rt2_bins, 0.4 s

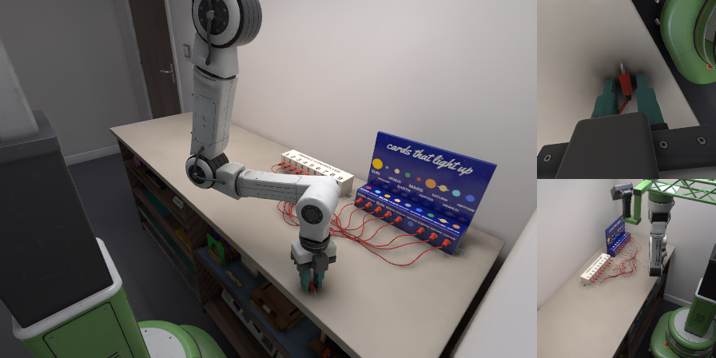R 355 -262 14, -2 -5 -100, -92 39 0, 25. Base. Camera -31 -548 576, 57 66 -50, 76 -65 0

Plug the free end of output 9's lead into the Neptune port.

0 128 128 128 128 128 128 255 128 128 128
